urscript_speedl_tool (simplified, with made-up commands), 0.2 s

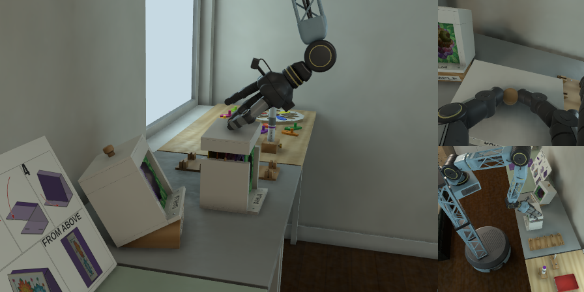R 54 306 1328, -75 65 8, 4 -8 100, 16, tips 0 -22 175, 30 108 170, 0 18 178, -30 102 174. Camera 533, 1 27 96, 100 -4 0

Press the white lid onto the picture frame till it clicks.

speedl(in_tool([-0.018, 0.012, 0.012, 0.00, 0.00, 0.00]), a=5)
rq_move(252)
set_thumb([0.000, 0.000, 0.000])
set_index([0.000, 0.000, 0.000])
set_middle([0.000, 0.000, 0.000])
set_ring([0.000, 0.000, 0.000])
